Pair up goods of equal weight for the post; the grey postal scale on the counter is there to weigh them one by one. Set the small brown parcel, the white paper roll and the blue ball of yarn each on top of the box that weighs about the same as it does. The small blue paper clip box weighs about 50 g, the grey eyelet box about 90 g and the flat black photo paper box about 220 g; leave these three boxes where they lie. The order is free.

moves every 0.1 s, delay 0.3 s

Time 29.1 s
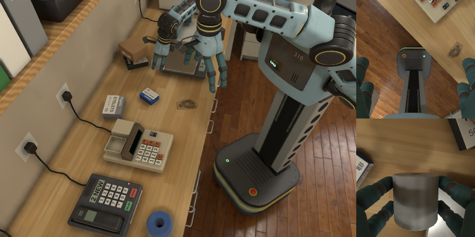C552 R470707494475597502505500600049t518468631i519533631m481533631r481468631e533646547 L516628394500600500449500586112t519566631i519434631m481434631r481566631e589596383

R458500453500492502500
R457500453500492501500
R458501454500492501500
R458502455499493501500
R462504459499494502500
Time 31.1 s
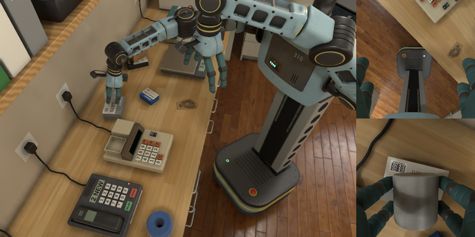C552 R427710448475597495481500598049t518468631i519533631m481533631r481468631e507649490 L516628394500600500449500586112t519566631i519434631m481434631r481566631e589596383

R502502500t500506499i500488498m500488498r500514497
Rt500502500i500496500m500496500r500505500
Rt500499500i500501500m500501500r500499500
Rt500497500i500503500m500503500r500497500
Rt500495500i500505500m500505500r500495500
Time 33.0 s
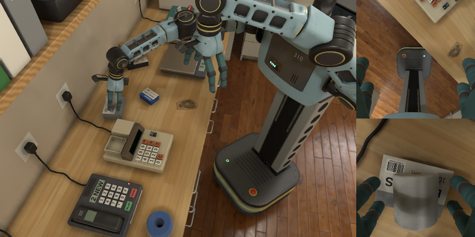C552 R427714448475597495481500598087t518449631i519551631m481551631r481449631e507651490 L516628394500600500449500586112t519566631i519434631m481434631r481566631e589596383

R507471501 L496520480497502505500t500496501i500506502m500506502r500494502e505500480
R517458504 L493530470496502507500t500497500i500503500m500503500r500497500e508501470
R528453507 L491536464495503509500t500497499i500503499m500503499r500497499e508504467
R539454512 L489539461495503510500t500497499i500502499m500502499r500498499e508506466
R546460515 L488542460495504511500t500496499i500503499m500503499r500497499e506511464
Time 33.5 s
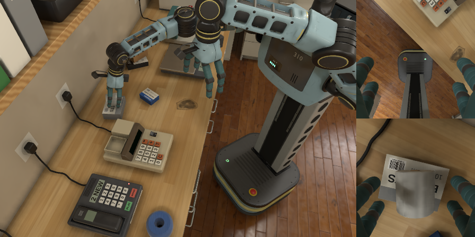C552 R429706448474597495481500598087t518449631i519551631m481551631r481449631e507647495 L514634388496600497450500587105t519561632i519440632m481440632r481560632e591595377

R548467515 L488542459495504511500t500498501i500503501m500503501r500497501e506513466
R545473514 L488543458494504511500t500493502i500511502m500510502r500490502e505514469
R538478511 L488543457494503511500t500497501i500504501m500504501r500496501e504518469
R531483509 L487543457495503511500t500493500i500509501m500509501r500491501e503521469
R520489506 L487543457495503511500t500491500i500513501m500513501r500487501e502526468
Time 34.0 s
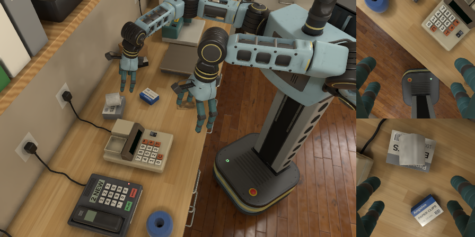C552 R448689454473596495481500598087t518449631i519551631m481551631r481449631e511640516 L508653370480598490455500589094t519555632i519445632m481445632r481555632e595600362

L487543457495503511500t500504499i500496499m500496499r500504499e502526471
L488544457495503511500i500492498m500492498r500508498e502530471
L488544457495503511500e502530475
L488544458495504511500e501534476
L488543457495504511500e501535479
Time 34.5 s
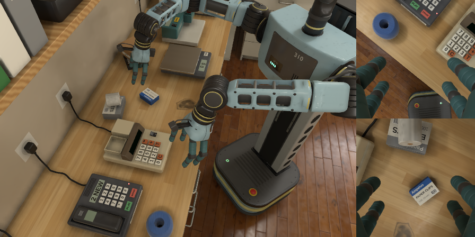C552 R456685457474596495481500598087t518449631i519551631m481551631r481449631e514639522 L501672350464592485459500591086t519552632i519450633m481450633r481550632e596610348

L488542457495503511500e500536482
L488542458496503511500m500499500e500538484
L489539462496503511500e499537487
L490535465496503510500
L492530471497502508500
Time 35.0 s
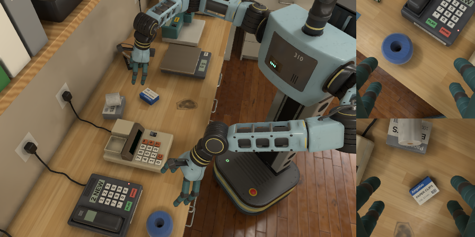C552 R456685456475597495481500598087t518449631i519551631m481551631r481449631e513639522 L494692332449584481465500594094t519555631i519445631m481445631r481555631e597625339

L494523476497501506500
L497514485498500504500
hold
hold
L501499500500500501500
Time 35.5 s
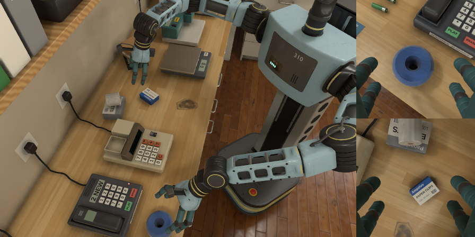C552 R456685456475597495481500598087t518449631i519551631m481551631r481449631e513639522 L490704319440577480468500595094t519555631i519445631m481444631r481555631e596637336

hold
hold
L502500500
hold
R501499500
R500500500
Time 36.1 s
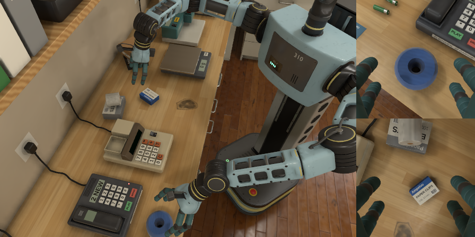C552 R456685456475597495481500598087t518449631i519551631m481551631r481449631e513639522 L490705319439577479468500595094t519555631i519445631m481444631r481555631e596637336

hold
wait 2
L498509500
L494519499
L491528498
R501499500 L490531498t500495500i500505500m500505500r500495500
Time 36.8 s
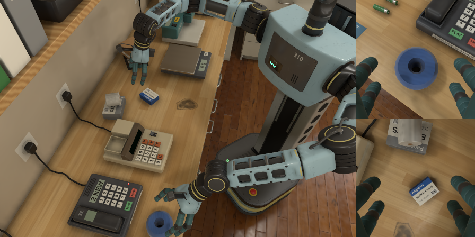C552 R455685456475597495481500598087t518449631i519551631m481551631r481449631e513639522 L490705319439577479468500595094t519555631i519445631m481444631r481555631e596637336

L491530497
L493527498m500505500
L494521498t500497501i500505501m500505501r500495501
L496516499t500499500i500501500m500501500r500499500
L499509499
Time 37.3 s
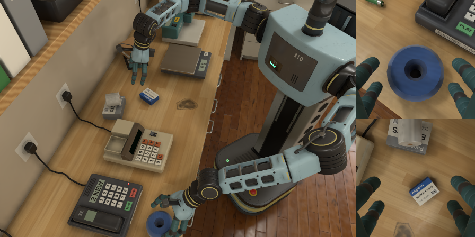C552 R455685456475597495481500598087t518449631i519551631m481551631r481449631e513639522 L485718318439577480468500595086t519551631i519449631m481448631r481551631e589648341

L500504500
hold
Lt500496500i500505500m500504500r500495500
hold
Lt500495500i500505500m500505500r500495500
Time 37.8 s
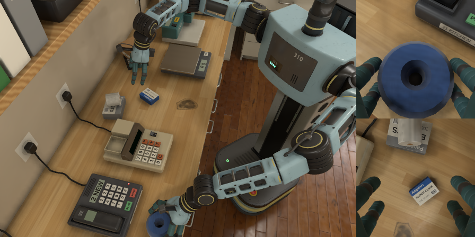C552 R455685456475597495481500598087t518449631i519551631m481551631r481449631e513639522 L483723317439577479468500595083t519550631i519450631m481450631r481550631e587652343

Lt500496500i500499500m500499500r500501500
Lt500499500i500503500m500503500r500497500
Lt500494500i500511500m500511500r500489500
Lt500490500i500519500m500518500r500482500
Lt500488500i500519500m500519500r500482500
L502497501
L502490501i500516499r500483499
